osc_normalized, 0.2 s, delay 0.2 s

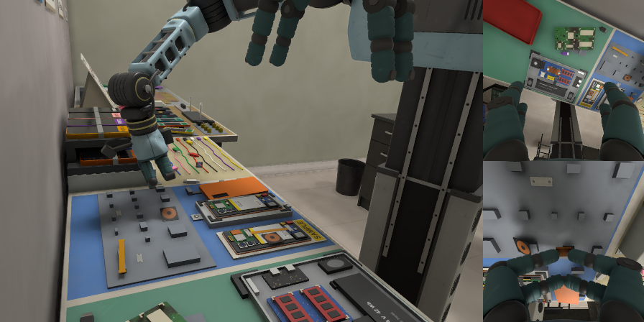R 347 -412 44, -24 8 -97, -31 -95 0, 9, tips 19 -12 109, 19 13 109, -19 8 106, -19 -7 106. L 449 22 350, 0 0 -100, 0 -100 0, 112, tips 19 66 131, 19 -66 131, -19 -66 131, -19 66 131. Base. Camera 726 201 356, -68 -66 -32, -71 70 7

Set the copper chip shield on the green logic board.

[-0.040, 0.060, 0.001, -0.005, 0.001, -0.236, 1.00, 0.000, 0.000, 0.000, 0.000, 0.000, 0.000, 0.000, 0.000, 0.000, 0.000, 0.000, 0.000, 0.000, 0.000, 0.000, 0.000, 0.000, 0.000, -1.00, 0.000, 0.000, 0.000, 0.000, 0.000, 0.000, 0.000, 0.000, 0.000, 0.000, 0.000, 0.000, 0.000, 0.000, 0.000]
